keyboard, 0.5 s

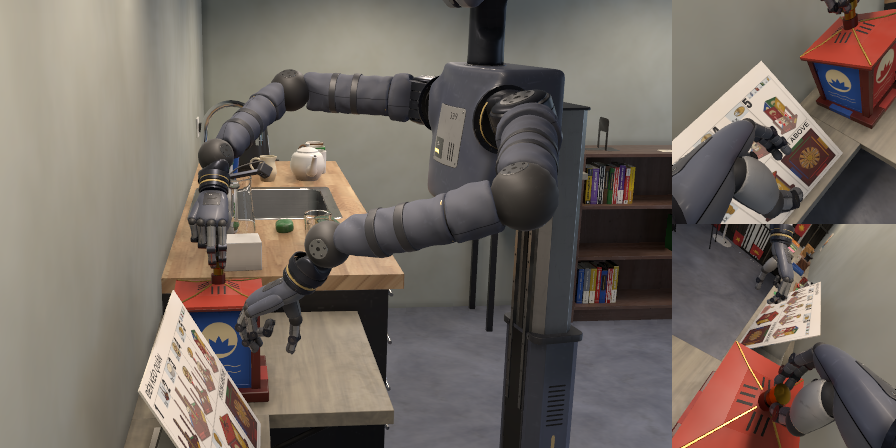R -225 469 1640, 0 100 -7, 2 -7 -100, 22, tips 14 29 124, 24 65 125, 6 66 125, -10 40 59, -22 40 53. L -98 531 1352, 3 99 13, 97 0 -26, 44, tips 15 -17 124, 23 -76 126, 6 -77 126, -10 -40 66, -22 -39 59. Base. Camera 735, 0 23 97, 100 -1 0

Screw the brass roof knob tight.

R> e3 z13 thumb 0 -9 1 index 0 7 0 middle 0 6 1 ring 0 -1 3 little 0 -1 3 L> x1
